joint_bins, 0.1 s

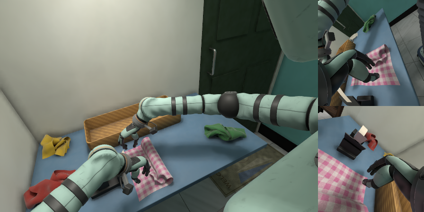R joints 83 12 -62 56 94 -58 -2, 574 147 845, 2 7 -100, 33 94 7, 22, tips 13 22 104, 18 57 105, 4 57 105. L joints 45 70 -44 126 94 -63 10, 415 164 845, 0 0 -100, -39 92 0, 22, tips 13 -22 104, 18 -57 105, 4 -57 105. Torso joints 197. Base. Camera 64 246 1370, 74 -37 -56, -49 -87 -8

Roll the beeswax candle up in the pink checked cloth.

128 126 128 126 129 127 126 82 128 126 128 128 130 128 128 131 128 128 128 128 126 131 128 121 80 128 131 128 128 125 128 128 126 128 128 128 128 128
